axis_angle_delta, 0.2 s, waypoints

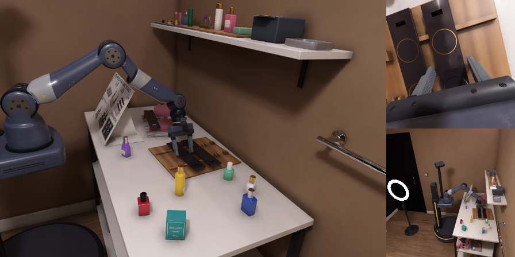R 624 -244 35, -3 -41 -91, -100 6 0, 66. Base. Camera 8 -1103 605, 56 73 -40, 81 -58 7

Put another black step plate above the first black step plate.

position: 0.0 -0.4 -0.9; rotation: -0.12 -0.89 0.44 0.1
base: 0.0 0.0 0.0
